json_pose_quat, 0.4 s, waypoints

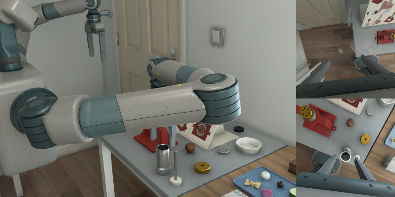R 469 -189 130, 0 0 -100, 26 -97 0, 74. L 517 425 321, 0 0 -100, 0 -100 0, 128. Base. Camera -90 -999 651, 50 80 -35, 84 -54 -4
{"right": {"position": [0.469, -0.189, 0.130], "rotation": [0.001, 0.992, 0.130, 0.000], "gripper": 0.074}, "left": {"position": [0.517, 0.425, 0.321], "rotation": [0.001, 1.000, 0.001, -0.001], "gripper": 0.128}, "base": [0.000, 0.000, 0.000]}

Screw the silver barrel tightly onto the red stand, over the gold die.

{"right": {"position": [0.470, -0.189, 0.078]}}
